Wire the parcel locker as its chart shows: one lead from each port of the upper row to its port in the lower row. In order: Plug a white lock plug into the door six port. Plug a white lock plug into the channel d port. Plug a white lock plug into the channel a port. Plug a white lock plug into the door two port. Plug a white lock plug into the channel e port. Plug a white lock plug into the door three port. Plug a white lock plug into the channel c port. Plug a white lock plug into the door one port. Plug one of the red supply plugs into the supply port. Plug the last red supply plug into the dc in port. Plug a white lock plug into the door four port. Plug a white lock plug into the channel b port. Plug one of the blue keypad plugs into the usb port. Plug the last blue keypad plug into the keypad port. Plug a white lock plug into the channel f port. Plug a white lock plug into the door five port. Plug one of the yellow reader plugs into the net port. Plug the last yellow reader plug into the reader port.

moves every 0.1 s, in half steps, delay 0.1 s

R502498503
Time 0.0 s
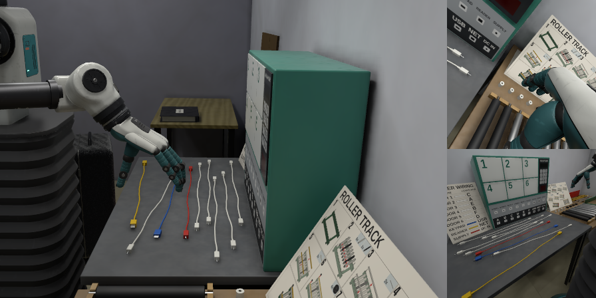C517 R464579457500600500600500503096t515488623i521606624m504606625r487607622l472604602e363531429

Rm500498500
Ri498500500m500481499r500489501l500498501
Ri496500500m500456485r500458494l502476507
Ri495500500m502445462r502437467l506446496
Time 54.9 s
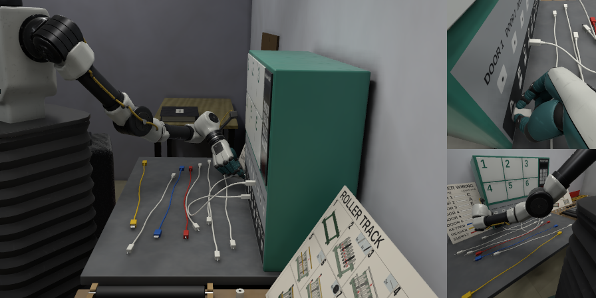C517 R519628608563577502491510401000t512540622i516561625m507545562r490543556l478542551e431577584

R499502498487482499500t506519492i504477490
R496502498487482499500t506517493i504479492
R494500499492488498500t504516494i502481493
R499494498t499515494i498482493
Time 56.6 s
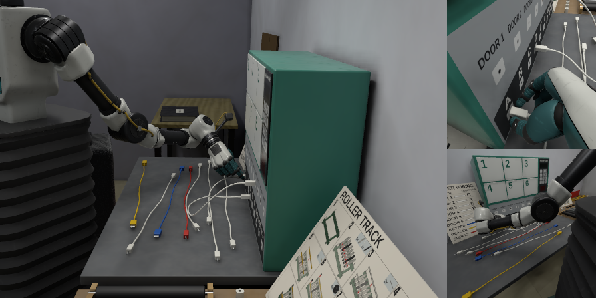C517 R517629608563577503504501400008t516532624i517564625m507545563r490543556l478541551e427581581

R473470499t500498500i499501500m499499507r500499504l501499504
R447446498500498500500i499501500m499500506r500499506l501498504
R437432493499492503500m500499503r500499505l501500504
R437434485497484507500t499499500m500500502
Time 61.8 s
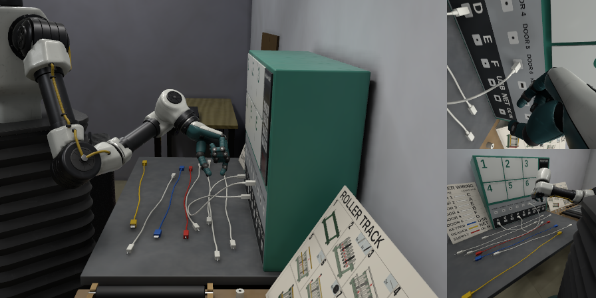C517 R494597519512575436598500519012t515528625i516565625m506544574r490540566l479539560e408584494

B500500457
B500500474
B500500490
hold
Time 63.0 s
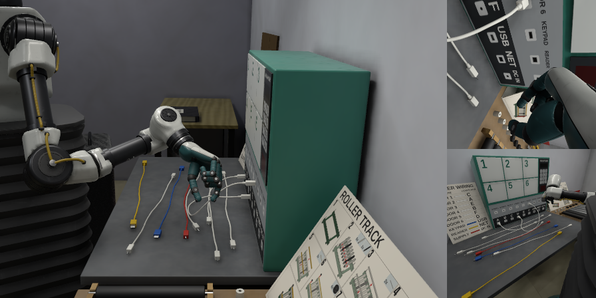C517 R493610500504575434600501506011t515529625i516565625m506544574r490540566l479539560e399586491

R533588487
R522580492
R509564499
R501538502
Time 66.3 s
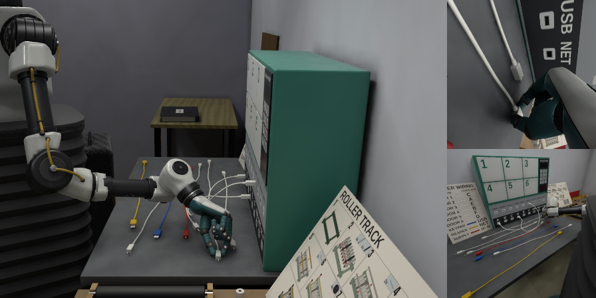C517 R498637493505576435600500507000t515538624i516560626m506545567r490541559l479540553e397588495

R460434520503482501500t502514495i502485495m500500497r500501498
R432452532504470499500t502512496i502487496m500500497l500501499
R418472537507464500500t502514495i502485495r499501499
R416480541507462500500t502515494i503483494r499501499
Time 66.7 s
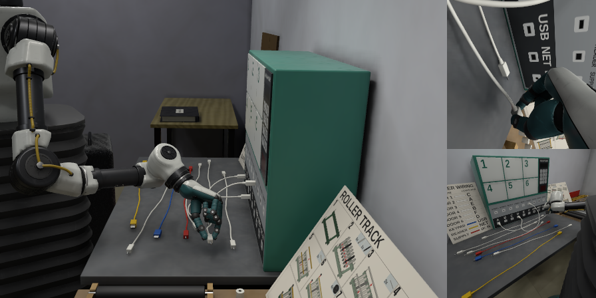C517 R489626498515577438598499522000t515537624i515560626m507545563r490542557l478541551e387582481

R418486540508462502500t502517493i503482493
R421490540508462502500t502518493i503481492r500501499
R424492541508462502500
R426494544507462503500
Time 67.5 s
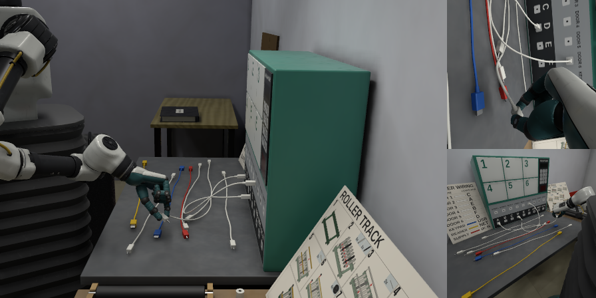C517 R459623516540583462572496569000t515538624i516560625m507545563r490543556l478542551e367562463

R455496562505460507500
R462498568505462507500
R470498572505462507500
R477498579505462507500
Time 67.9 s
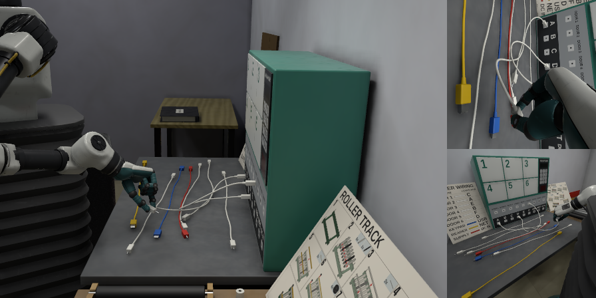C517 R450623529545586477551496586000t515538624i516560625m507545563r490543556l478542551e357567470

R487496584505462507500
R496496590506462508500
R509494598503460508500
R522488602502462506500
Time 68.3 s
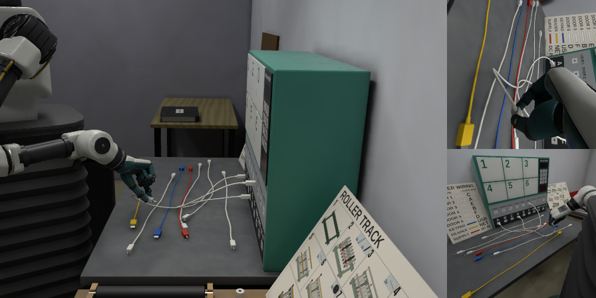C517 R447622546546588492526495596000t515538624i516560625m507545563r490543556l478542551e356581485

R539478602499466503500
R551472596499470498500
R566468585498478494500
R574464573499484491500
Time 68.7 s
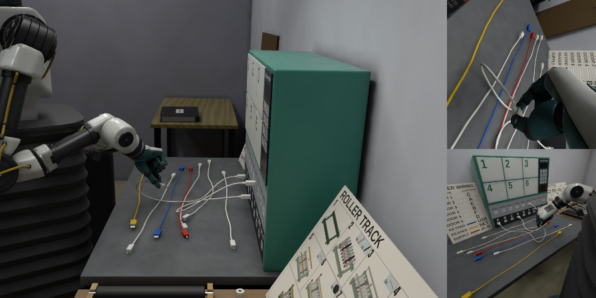C517 R456618566547588502504496600000t515538624i516560625m507545563r490543556l478542551e368595510

R582458560498490489500t502515495i503484495
R587458552498494487500t502513495i502486495
R591456547500498486500t502512496i502488496
R591458544500500486500t502510497i502489496m500501500
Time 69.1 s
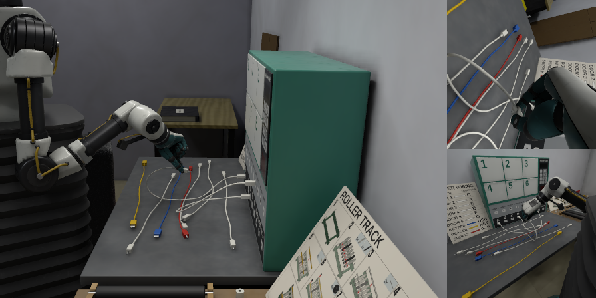C517 R473610578554584503497498600000t515537624i516560626m507545563r490543556l478542551e386598525

R593460543497500485500t502512496i502488496
R593466540497500485500t502510497i502489497
R595474536498500487500t502513496i502488496
R594488530499500488500t502514495i502486495
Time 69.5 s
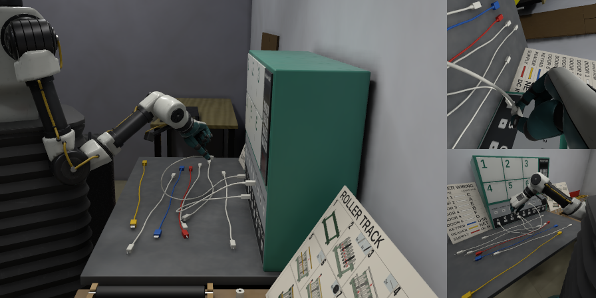C517 R494603586562578502497500600001t515537624i516560626m507545563r490543556l478542551e403595536

R581508519t502516494i502484494
R564524509t502518493i503482493
R533520502501500497500t502519493i503481493
R509506499
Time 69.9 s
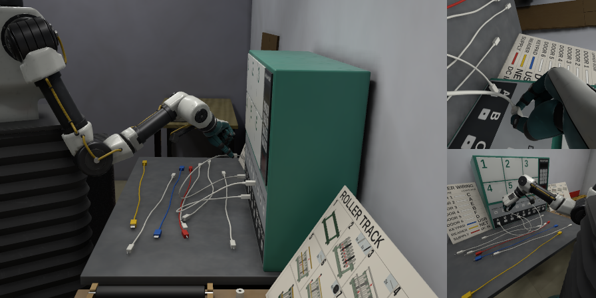C517 R510605589565576502496500600000t515537624i516560626m507545563r490543556l478542551e412591538

R496498501t502515495i502484494
Rt502510497i502489496
Rt502508498i502491497
hold
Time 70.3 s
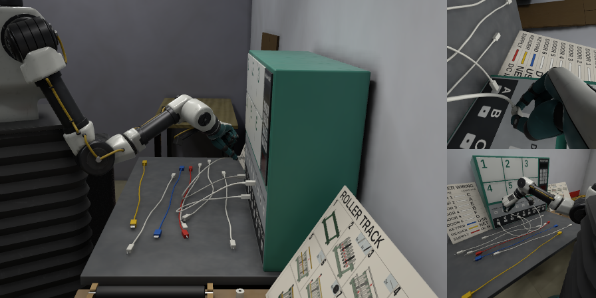C517 R510606589566576502496500600001t515537624i516560625m507545563r490543556l478542551e412592538

hold
R497498499
hold
hold
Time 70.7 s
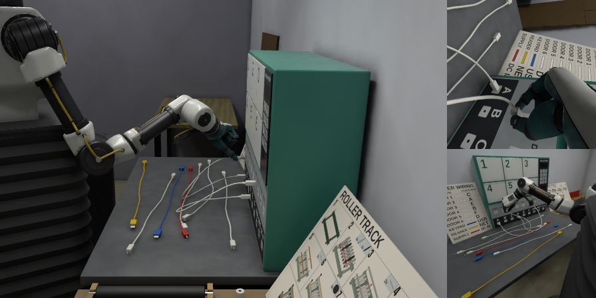C517 R510606589565576502496500600001t515536625i516560625m507545563r490543556l478542551e412592538

hold
R499498506501504497500i500493498
R501498509501508494500t502508497m500499501r500500501
R502496513501510494500i500494498m500499502l501500501
R502496513499510496500t502507498r500500502
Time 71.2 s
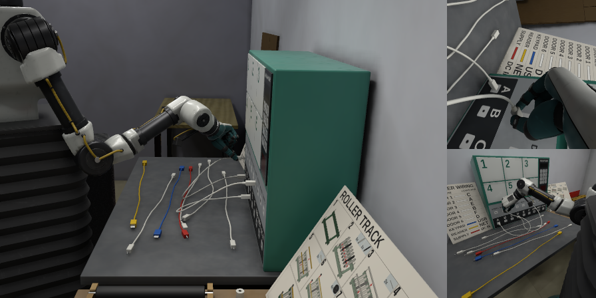C517 R511606591567574500501499600001t515537624i515560626m507545563r490543556l478542551e410592540

R504496512498510494500m500500502l501499501
R504496509500510493500t501506498r500499501l500499501
R505496507r500499501l500499501
R507498503m500500501
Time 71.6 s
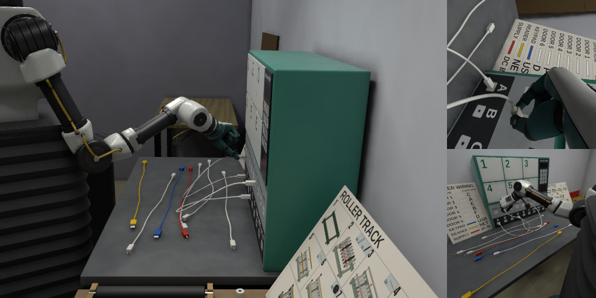C517 R512606592570571495507500600001t515536624i516560625m507545565r490542558l478541553e408592545

R508496502
R510496500i501494499
R510496500t499507498i501493498
R510496500t499506499i501494499
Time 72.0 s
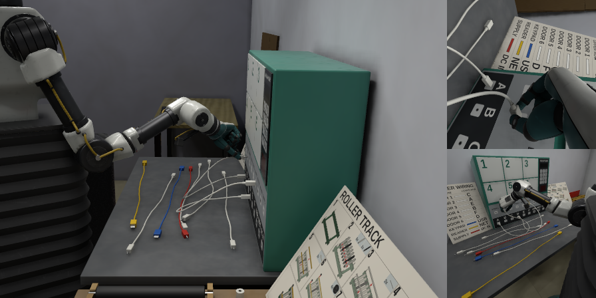C517 R514606592570571495507499600001t516537624i516560626m507544566r490542559l478540553e410591544

Ri501493498
Ri501494498
hold
Rt500508498i501493498
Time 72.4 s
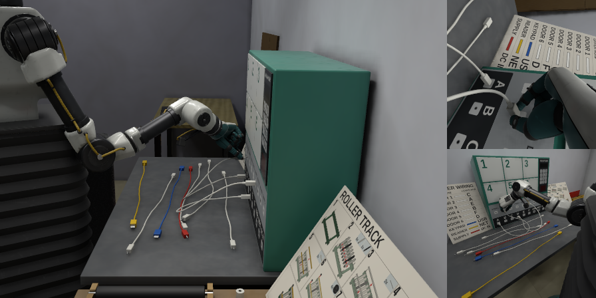C517 R515606592570571495507499600001t516536625i516560625m507544566r490542559l478540553e411591544

R497498502t499507498i500495499
R491498501
R486498500i501494498m500500501r500500501l501500501
R488498501498500501500t501505498
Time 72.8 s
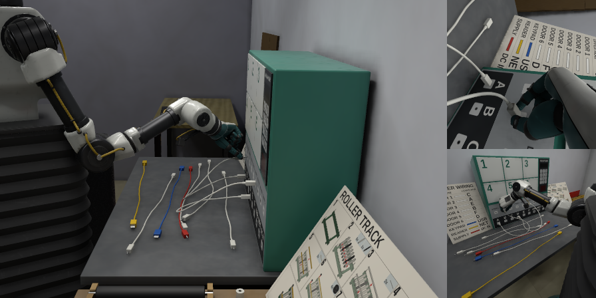C517 R514606592570571495507499600001t514537625i515561626m507544566r490542559l478540553e410591544

hold
hold
hold
hold
hold
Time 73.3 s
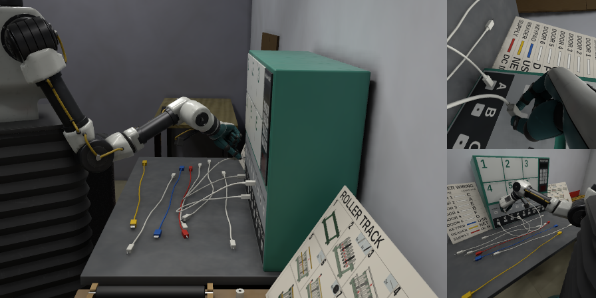C517 R514606592570572495507500600001t514536624i516560625m507544567r490542560l479540554e410591545

R497494499501498504500
R500492500500498510500
R500492500499498513500
R501492502499498513500
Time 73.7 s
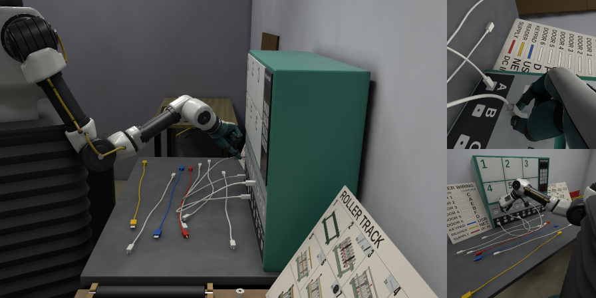C517 R514606592565576496506501600001t514536624i516560625m507544567r490542560l479540554e413590545

R501492502499496513500
R501494502499496513500
R503494501
R504496499501500504500t502507499
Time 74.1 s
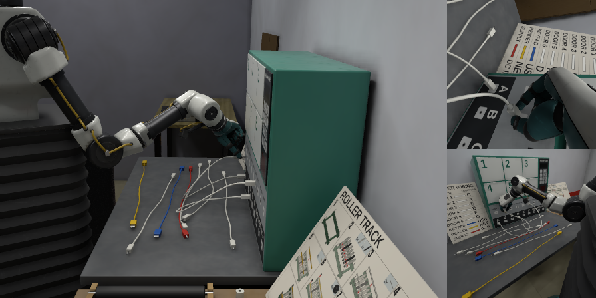C517 R514605592559581497504502600001t514536624i516560625m507544567r490542560l479540554e417588544

R507496500
R510496500
R508496502
R506496501499500498500
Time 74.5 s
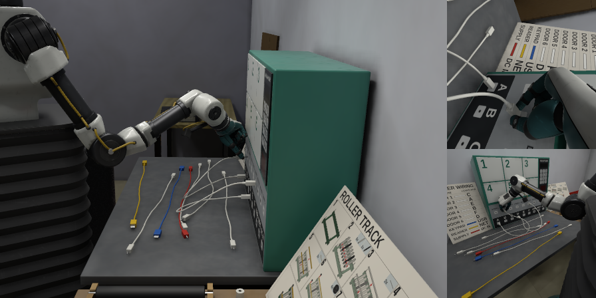C517 R516605592558581497504501600001t516536625i516560625m507544567r490542560l479540554e419587544

R506496501t500508497
Rt500509497i501492498m500500499r500500499l500500499
R503496501t500510497i501491498m500500498r500501498l500501498
Rt500510497i501489497m500500497
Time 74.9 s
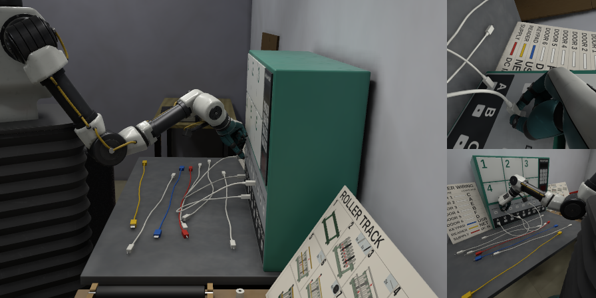C517 R517605592559581497504502600000t516537625i516560626m507545566r490542559l479541553e420587544

Rt500511496i502488496r500501498
Rt500515494i502485494
R504496499499498498500t501519493i503482493l500500499
R507496500m500501499r499500499
